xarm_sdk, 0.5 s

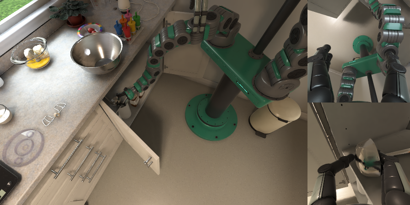R 840 -254 395, 97 14 -21, 15 -99 0, 19, tips 0 -18 141, 12 18 143, -12 19 144. L 434 -49 1047, 0 0 -100, -40 -92 0, 126, tips 0 75 145, 12 -74 147, -12 -74 147. Camera 804 401 1395, -19 -46 -87, -90 43 -4
right.set_servo_cartesian([839.8, -254.4, 394.7, 179.2, -77.9, 9.3])
right.set_gripper_position(130)
right.move_thumb(0.0, -18.0, 141.0)
right.move_index(11.5, 17.9, 143.4)
right.move_middle(-11.5, 18.8, 143.7)
left.set_servo_cartesian([433.6, -48.9, 1047.5, 180.0, 0.0, -23.7])
left.set_gripper_position(850)
left.move_thumb(0.0, 75.2, 145.4)
left.move_index(11.5, -74.1, 146.5)
left.move_middle(-11.5, -74.1, 146.5)

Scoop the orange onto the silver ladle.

right.set_servo_cartesian([844.4, -261.7, 394.7, 179.3, -78.0, 7.0])
right.set_gripper_position(0)
right.move_thumb(0.0, -0.8, 136.9)
right.move_index(11.5, 1.5, 140.0)
right.move_middle(-11.5, 2.2, 140.5)
left.set_servo_cartesian([433.6, -48.8, 1047.5, 180.0, 0.0, -23.7])
